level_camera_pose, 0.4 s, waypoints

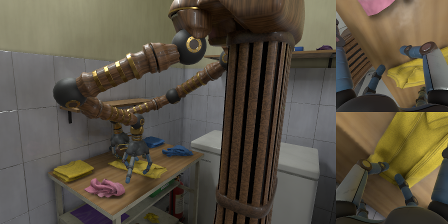R -296 541 1291, 12 98 18, -62 22 -75, 27, tips 0 -23 178, 146 0 157, 0 24 179, -144 0 159. L -157 516 1025, 1 100 0, -98 1 18, 60, tips 0 40 178, 145 0 159, 0 -40 179, -145 0 159. Base. Camera 592, 0 17 98, 100 -3 0
R426635573512598518438522425027t500500500i500500500m500500500r500500500 L461629506501600500402501518060t500500500i500500500m500500500r500500500 B500500500

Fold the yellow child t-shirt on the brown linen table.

R426634572513598518438522425027t500499500r497500497 Lt500499500i502500499r498500498
